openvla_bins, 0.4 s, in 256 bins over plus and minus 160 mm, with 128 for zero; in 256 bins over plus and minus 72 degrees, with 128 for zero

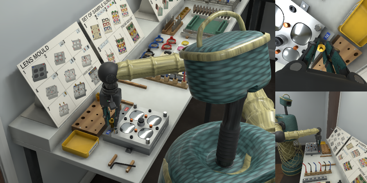R -107 116 1600, 1 81 59, -99 -7 11, 23. Base. Camera 1115, -1 -81 -59

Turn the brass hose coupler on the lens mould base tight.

128 128 128 128 193 175 0 128 128 128
